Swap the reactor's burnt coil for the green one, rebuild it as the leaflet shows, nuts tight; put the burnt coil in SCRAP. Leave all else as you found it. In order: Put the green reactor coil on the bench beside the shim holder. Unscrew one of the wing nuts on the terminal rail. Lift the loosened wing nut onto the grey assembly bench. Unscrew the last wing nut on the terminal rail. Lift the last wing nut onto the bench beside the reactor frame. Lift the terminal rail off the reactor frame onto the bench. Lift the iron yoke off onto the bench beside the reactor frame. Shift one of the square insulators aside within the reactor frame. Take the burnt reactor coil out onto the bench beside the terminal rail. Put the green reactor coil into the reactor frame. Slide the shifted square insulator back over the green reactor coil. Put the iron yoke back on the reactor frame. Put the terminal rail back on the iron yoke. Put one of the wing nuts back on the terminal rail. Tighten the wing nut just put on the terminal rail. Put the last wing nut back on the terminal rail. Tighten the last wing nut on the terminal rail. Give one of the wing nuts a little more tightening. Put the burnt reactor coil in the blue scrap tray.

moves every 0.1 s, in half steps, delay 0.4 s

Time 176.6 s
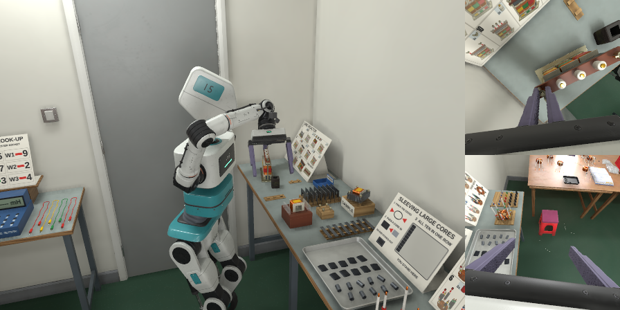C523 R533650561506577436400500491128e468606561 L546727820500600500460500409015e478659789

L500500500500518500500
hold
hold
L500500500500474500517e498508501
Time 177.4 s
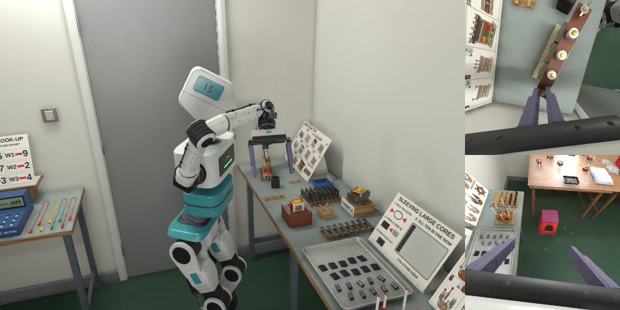C523 R533650561506577436400500491128e468606561 L546727820500600500418500443015e478660789

hold
hold
hold
L500464500
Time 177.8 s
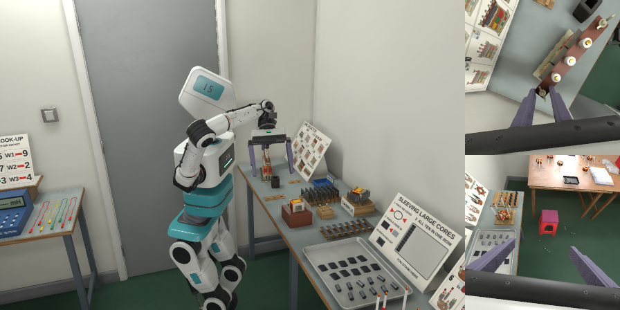C523 R533650561506577436400500491128e468606560 L546727820500600500432500427032e478661789

L500426496500496500500
L499406481500480500500
L497404465500462500500e496470495
L498424445500442500500e487450490
L498448430500426500500e482452488
L498472423498420501500
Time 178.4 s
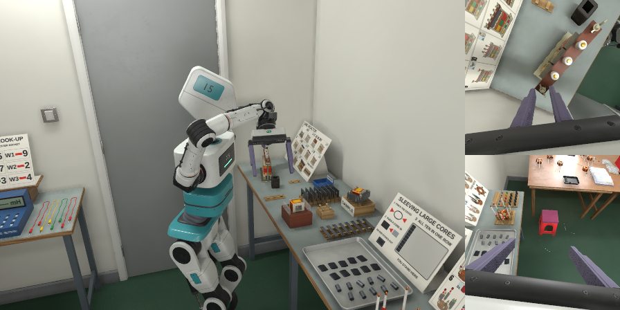C523 R533650561506577436400500491128e468606560 L546720820500600500433500426032e478659789

L498488423498418501500
L498498423498418501500
L497504422498418501500
L499510421497418499500
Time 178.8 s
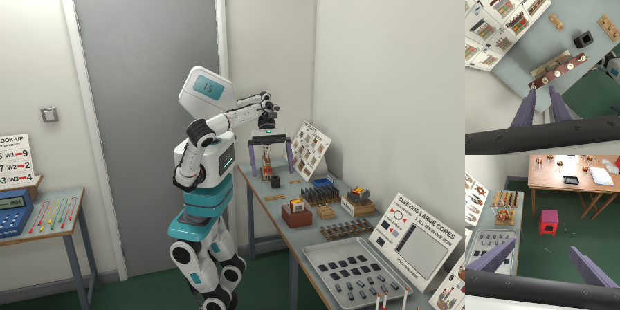C523 R533650561506577436400500491128e468606560 L546703809500600501467501405032e475651787

L500518423497420499503
L497540428498424501500
L498562434498430501500
L499572455497452499500
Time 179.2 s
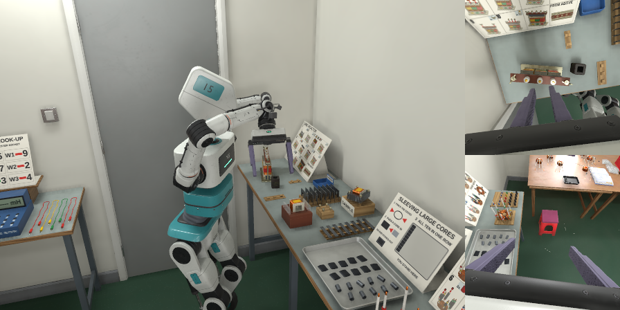C523 R533650561506577436400500491128e468606561 L545702792500600501528501404032e472647785

L499570477497476499500
L499544492497490499500
hold
hold
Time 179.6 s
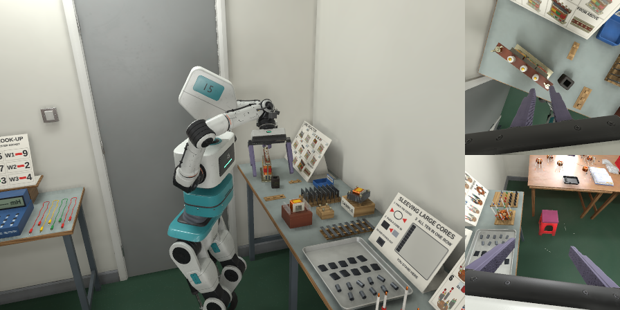C523 R533650561506577436400500491128e468606560 L545710777499600501575501434035e471643784

hold
L500500500
hold
hold
